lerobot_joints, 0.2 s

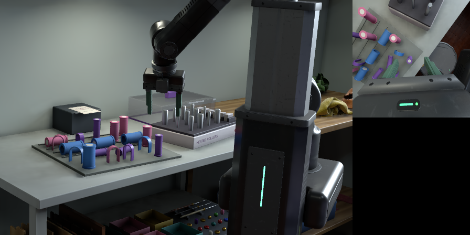R joints -104 26 114 -23 43 105, 87 376 141, 25 6 -97, 27 -96 1, 70. Torso joints 417. Base. Camera -1404 -274 514, 90 37 -23, 39 -92 6
{"j1.pos": -104.2, "j2.pos": 25.6, "j3.pos": 113.8, "j4.pos": -22.5, "j5.pos": 42.7, "j6.pos": 105.2, "grip.pos": 64, "t1.pos": 417.1, "forward.pos": 0.0, "left.pos": 0.0, "turn_left.pos": 0.0}

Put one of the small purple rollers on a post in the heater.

{"j1.pos": -105.2, "j2.pos": 30.3, "j3.pos": 114.5, "j4.pos": -25.0, "j5.pos": 37.7, "j6.pos": 110.0, "grip.pos": 31, "t1.pos": 417.2, "forward.pos": -0.2, "left.pos": -0.1, "turn_left.pos": 0.0}
